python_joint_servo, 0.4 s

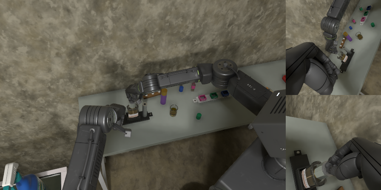R joints 87 17 -96 75 58 -59 58, 639 -11 1040, 0 0 -100, 98 19 0, 0, tips 12 35 104, 19 40 105, 6 40 104, -9 36 47, -18 35 43. L joints 132 62 -111 112 120 -61 -11, 454 186 1257, 1 0 -100, -54 84 -1, 0, tips 17 -37 67, 14 -40 105, 5 -37 63, -8 -34 56, -18 -33 50. Torso joints 816. Base. Camera 106 391 1902, 47 -42 -78, -66 -75 0
right.servo_j([1.510, 0.295, -1.676, 1.302, 1.007, -1.031, 1.012])
right.gripper.move(0.000)
right.move_thumb(0.012, 0.035, 0.104)
right.move_index(0.019, 0.040, 0.105)
right.move_middle(0.006, 0.040, 0.104)
right.move_ring(-0.009, 0.036, 0.047)
right.move_little(-0.018, 0.035, 0.043)
left.servo_j([2.298, 1.083, -1.941, 1.951, 2.088, -1.072, -0.186])
left.gripper.move(0.000)
left.move_thumb(0.017, -0.037, 0.067)
left.move_index(0.014, -0.040, 0.105)
left.move_middle(0.005, -0.037, 0.063)
left.move_ring(-0.008, -0.034, 0.056)
left.move_little(-0.018, -0.033, 0.050)
torso.move(0.816)
base.move(0.000, 0.000, 0.000)

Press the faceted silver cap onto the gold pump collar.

right.servo_j([1.574, 0.324, -1.637, 1.424, 1.028, -1.140, 1.054])
right.gripper.move(0.049)
right.move_thumb(0.013, 0.003, 0.105)
right.move_index(0.020, 0.073, 0.106)
right.move_middle(0.006, 0.072, 0.106)
right.move_ring(-0.009, 0.034, 0.054)
right.move_little(-0.017, 0.033, 0.048)
left.servo_j([2.307, 1.091, -1.939, 1.966, 2.086, -1.076, -0.177])
left.move_index(0.014, -0.041, 0.106)
left.move_middle(0.005, -0.037, 0.064)
